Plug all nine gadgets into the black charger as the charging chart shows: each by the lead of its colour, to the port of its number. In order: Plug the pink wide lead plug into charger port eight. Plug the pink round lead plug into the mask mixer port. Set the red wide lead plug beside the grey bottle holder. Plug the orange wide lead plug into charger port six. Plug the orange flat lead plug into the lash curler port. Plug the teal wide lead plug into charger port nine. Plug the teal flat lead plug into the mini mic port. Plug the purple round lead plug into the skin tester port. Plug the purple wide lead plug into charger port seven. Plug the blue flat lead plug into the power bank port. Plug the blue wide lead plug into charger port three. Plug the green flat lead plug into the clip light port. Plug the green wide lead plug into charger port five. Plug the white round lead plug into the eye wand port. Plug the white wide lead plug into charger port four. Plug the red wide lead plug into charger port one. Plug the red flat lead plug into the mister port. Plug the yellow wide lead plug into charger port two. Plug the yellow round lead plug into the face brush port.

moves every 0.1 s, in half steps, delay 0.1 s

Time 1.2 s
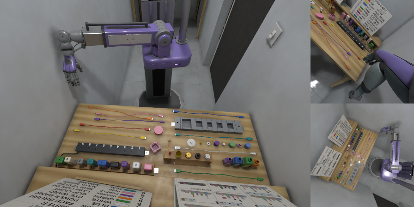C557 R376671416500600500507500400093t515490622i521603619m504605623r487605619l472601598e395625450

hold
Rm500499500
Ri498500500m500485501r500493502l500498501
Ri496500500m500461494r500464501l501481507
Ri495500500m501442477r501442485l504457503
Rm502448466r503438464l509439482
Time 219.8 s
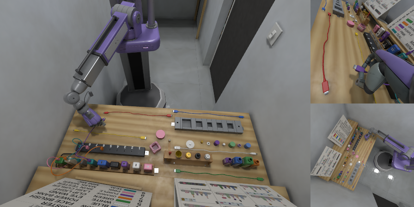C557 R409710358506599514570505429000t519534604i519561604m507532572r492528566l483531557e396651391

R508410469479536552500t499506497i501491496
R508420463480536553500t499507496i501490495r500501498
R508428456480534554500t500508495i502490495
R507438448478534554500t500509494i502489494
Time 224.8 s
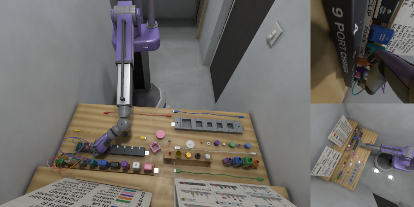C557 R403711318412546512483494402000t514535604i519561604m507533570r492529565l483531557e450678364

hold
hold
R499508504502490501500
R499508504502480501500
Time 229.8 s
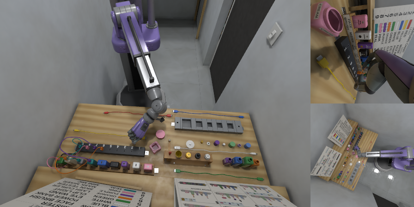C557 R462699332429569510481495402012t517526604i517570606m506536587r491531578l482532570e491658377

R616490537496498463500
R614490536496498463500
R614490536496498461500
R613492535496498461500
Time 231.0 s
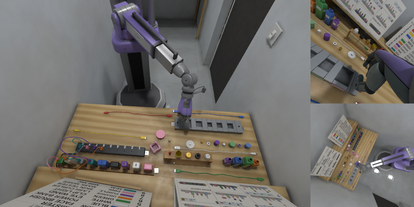C557 R540697355500600499485499401012t517526604i517570606m506536587r491531578l482532570e524643403

R614496536497498472500
R614498536496498473500
R616498537497498478500
R618498537499498485500
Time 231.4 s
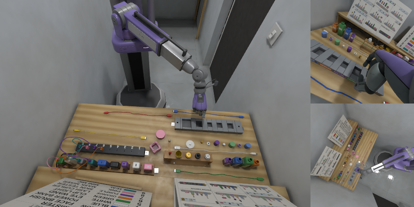C557 R566697363519598497486499401012t517526604i517570606m506536587r491531578l482532570e537644410

R618498537
R617500535
R609500532
R584500526
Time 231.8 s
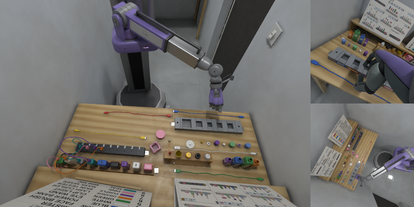C557 R591697371523597497487500401012t517526604i517570606m506536587r491531578l482532570e557645416

R553500518
R524498510
R507498504
hold
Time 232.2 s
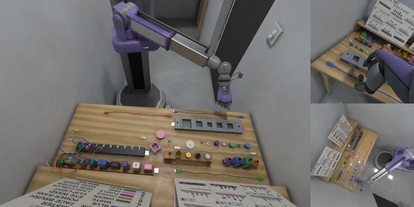C557 R602697375523597497487500401012t517526604i517570606m506536587r491531578l482532570e569646419

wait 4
R496496501
hold
hold
R500498500
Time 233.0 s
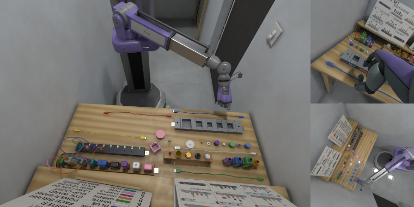C557 R602697375524597497487500401012t517526604i517570606m506536587r491531578l482532570e569646419

hold
B502504500
B506515500
B511529500
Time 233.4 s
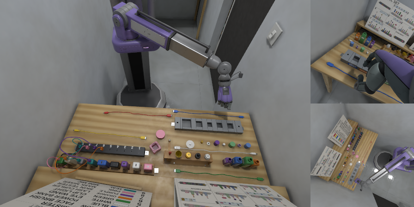C557 R603697374524597497487500401012t517526604i517570606m506536587r491531578l482532570e570646418

B516541500
B519547501
B518546501
B515538500
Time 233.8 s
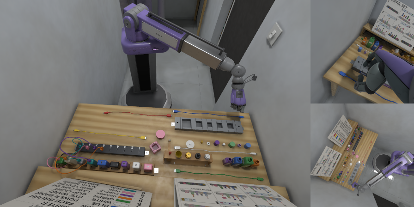C557 R622698368524597497487500401012t517526604i517570606m506536587r491531578l482532570e587646413

R493494502 B510525500
hold
hold
hold
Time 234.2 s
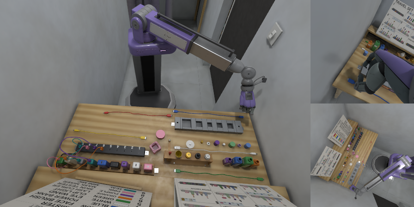C557 R631697365524597497487500401012t517526604i517570606m506536587r491531578l482532570e598645410

hold
hold
hold
hold
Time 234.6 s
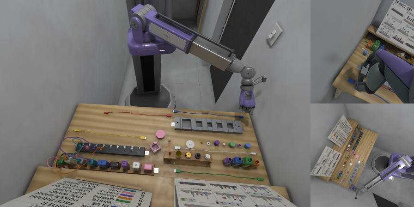C557 R631697366524597497487500401012t517526604i517570606m506536587r491531578l482532570e598646410

R499520504t500501500i500497499
R503544505
R503570505t500506498i501493497m500499497r500500497l501500498
R501584504t500502500i500499500m500501500r500501500l500500501
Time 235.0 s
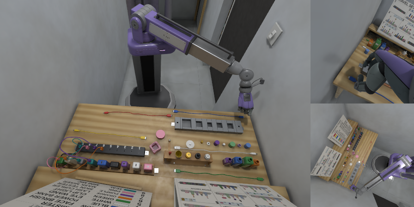C557 R631704366524597497487500401010t517527604i518568605m506536587r491531578l482532570e599650410

R499572504t501504499i501496499m500500499r500500499l501500500
R499548502t500498501i499502501m500501502r500500501l500500502
R497522501i500501501
Rt500498501
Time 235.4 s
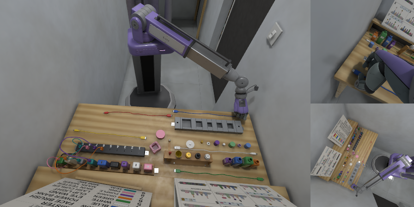C557 R632718367524597497487500401006t518530603i518566604m506536586r492531578l482532570e599663410

hold
hold
R499508497500502500500
R497518495
R497522495501502498500
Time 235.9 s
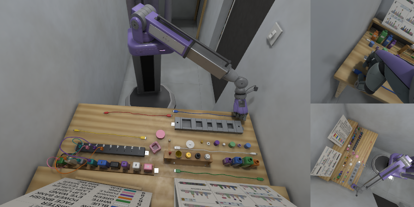C557 R632718367524597497487500401008t518528604i518567605m506536587r492531578l482532571e600664410

R498520499
R499516502
R499510502
hold
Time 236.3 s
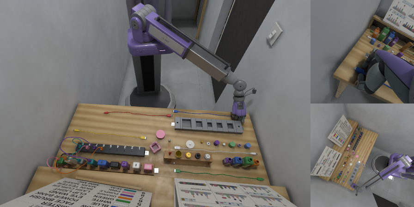C557 R632723366524597497486500401008t518528604i518567605m506536587r492531578l482532571e600669410

R497502501
Rt500502500i500499500
Rt500505500i500496500
hold
Ri500496500
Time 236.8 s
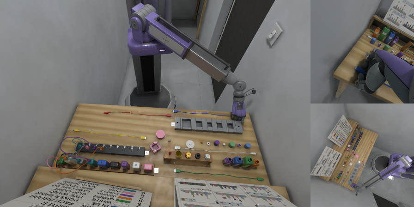C557 R632724366524597497486500401004t518531604i518564605m506536587r492531578l482532571e600669410

Ri501496499
Rt500502500i501495499
hold
Rt499500500i499500500
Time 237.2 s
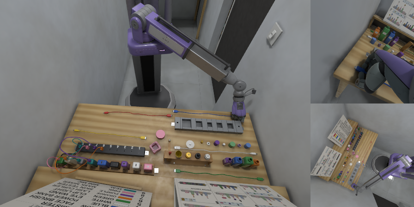C557 R632724366524597497486500401000t518534604i519560604m506536587r492531578l482532571e600669410

Rt500501499i500498499m500499499r500500498l501500499
Rt500503498i501496498m500498496r500499496l502499496
Ri501496498
Rt500504499i501495498m500498496r500499496l502499496
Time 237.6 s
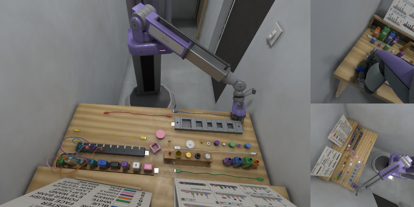C557 R632725366524597497486500401000t518534603i519559604m506535585r492531576l482531568e600669410

Rm500498496r500499496l502499496
Rm500498496r500499496l501499496
Rm500499496r500499496l501499496
R498498499t500504498i501494497m500499496r500499496l501500497
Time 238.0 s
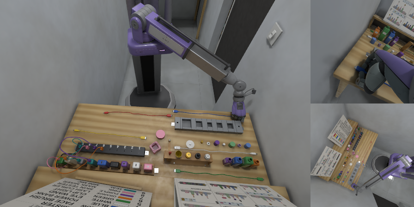C557 R632724366524597497486500401000t518535604i519559604m506533580r492530573l484530564e600669410

R498490499t500508496i501490494m500499496r500499496
R498478499t500507496i501491495m500499496r500499496l500501498
R500462500t500504498i501494497m501499496r500499496
R497450501t500503498i501496498m500500496r500499496l500501498
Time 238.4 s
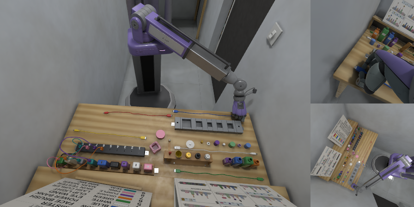C557 R632722366524597497486500401000t518535604i519559604m506532576r492529569l484530560e599667410

R496442501499500502500r500500496l500501498
R490438499501500504500i501495497m500501498
R477428499502500513500m500501498
R461420497503500522500
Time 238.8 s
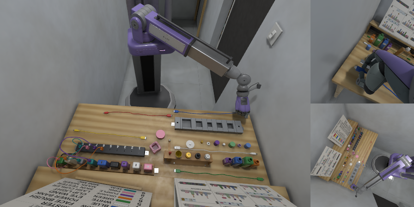C557 R630709366522598497486500401000t518536604i519559604m507532572r492528565l483531557e599657410

R443414494504498531500i501494497m500500499r500501498
R429410491504498537500t500505497i501493496
R419410490505500542500t501506496i502492495
R417412491506500546500t501507496i502491495
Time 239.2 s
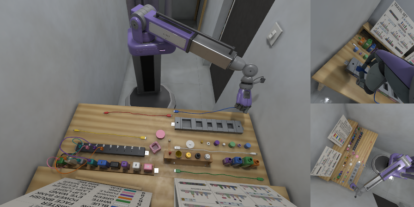C557 R617691364499600500487500401000t518536604i519559604m507533570r492529564l483531557e597640408

R416412493508498547500t501508495i502490494
R417412498508498547500t501509495
R416414506507500549500
R417414515506500551500
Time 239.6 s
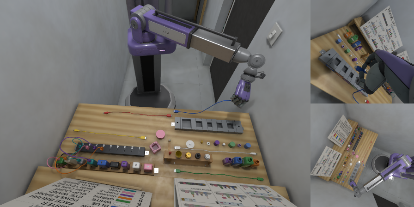C557 R598672363466594504488500401000t518536604i519559604m507533570r492529564l483531557e595625405

R418416525506498552500
R415420533506498552500
R412424536507500549500
R410430537506500544500
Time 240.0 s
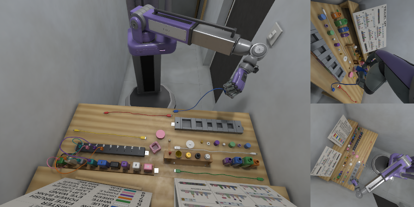C557 R579654369435576507489500401000t518536604i519559604m507533570r492529564l483531557e592616408

R404434535505500535500
R399440532503500522500
R399448525502500513500
R406458517
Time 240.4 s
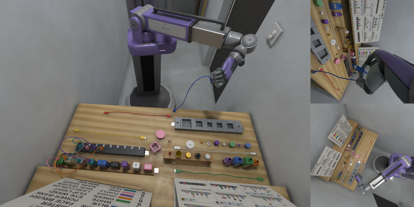C557 R561642375421561508490500401000t518536604i519559604m507533570r492529564l483531557e580610414

R420470511
R434478508
R454488506
R467488504
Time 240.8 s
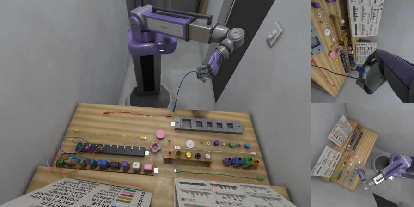C557 R542634378420559508490500401000t518536604i519559604m507533570r492529564l483531557e565606418

R482474503t500508495i502492496
R491458501t500504497i501495498m500500499l501500500
R489450496t500503497i501496498
R483452494
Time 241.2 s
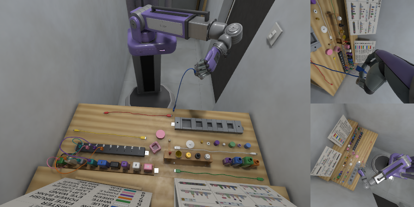C557 R539628378420559509490500401000t518536604i519559604m507533570r492529564l483531557e561602418

R487470496i501494497
R492488499t500504497i501493496
Rt500503498i501494497
hold
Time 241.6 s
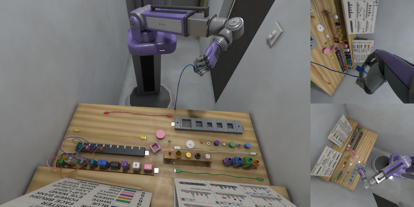C557 R537623377420559509489500401000t518536604i519560604m507532569r492529564l483531556e560596417

hold
Ri500495497m500500501
hold
hold
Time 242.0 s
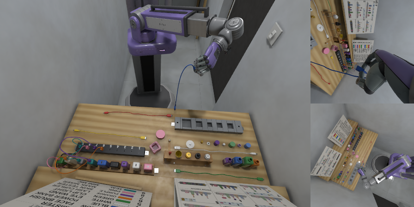C557 R537623377420559509489500401000t518536604i519560604m507532570r492529564l483531556e560596418

R487498496
R470498490
R451500482
R440500478
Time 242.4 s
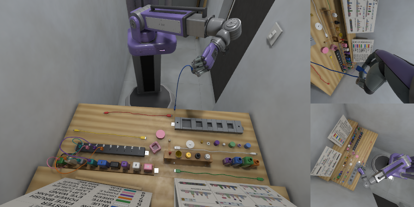C557 R533623375420559509489500401000t518536604i519560604m507532570r492529564l483531556e557596417

R429498474
R419498471t499504497i501494497
R410498466t500505496i502493496
R399498462t500506496i502492495
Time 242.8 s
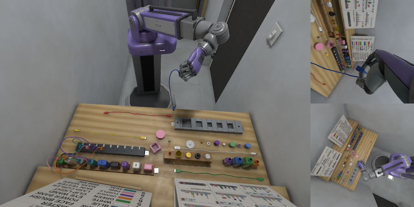C557 R520623370420559509489501401000t518536604i519560604m507532570r492529564l483531556e545597412

R393498460t501507496i502491495
R391498460t500508495i501490494
R395498461t500509495m500500499
R404498464
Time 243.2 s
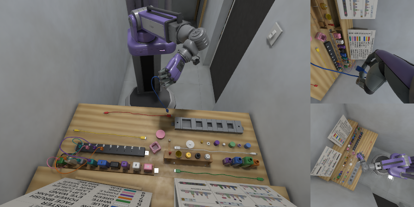C557 R495623360420559509489501401000t518536604i519559604m507532570r492529564l483531556e527597406

R416498468
R427498473
R438514477
R449538481
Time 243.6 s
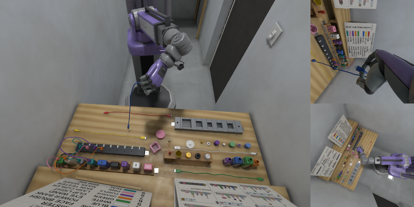C557 R478624353420559509489501401000t517536604i519559604m507532569r492529564l483531556e512597400

R460554487
R472560491
R472548495
R463530498
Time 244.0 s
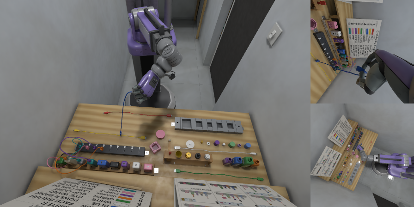C557 R470635350419559509489501401000t517536604i519559604m507532569r492529564l483531556e505606397

R448524497
R430528496t501506496i501493497
R414536492t501505497i501494498
R404540491t501506496i501493497
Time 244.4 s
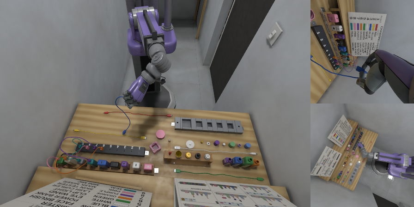C557 R457642349420559509489501401000t517536604i519559604m507532569r492529564l483531556e496611397

R406542490t501507495i502491495
R415538489t501508495i502490494
R430536489t501509494
R445530488i502490494
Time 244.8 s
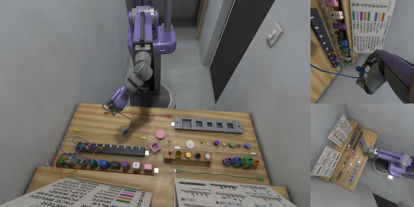C557 R440650346420559509489501401000t518536604i519559604m507532569r492529564l483531556e481618395

R456524479
R465522467499500502500
R471522448498502506500t501507495i501491495
R473520430499504508500t501506496i501492496
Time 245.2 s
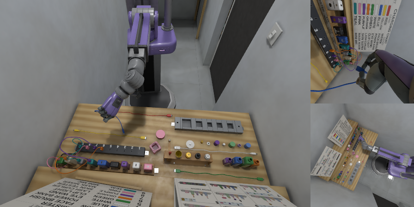C557 R429657340419558509489500401000t518536604i519559604m507532569r492529564l483531556e473624390

R474526413499504508500t501507495i502491495
R476532401499504510500t501508495
R482536397498504512500t501509494i502490494
R487540399498504512500
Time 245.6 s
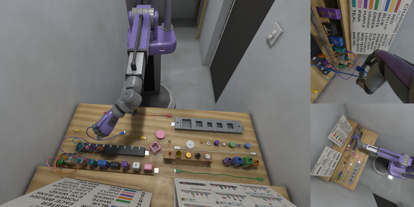C557 R424663320416552512485499401000t518536604i520559604m507532569r492529564l483531556e470631370

R489544408499502510500
R488546422499502508500
R489548439
R489548456499500502500
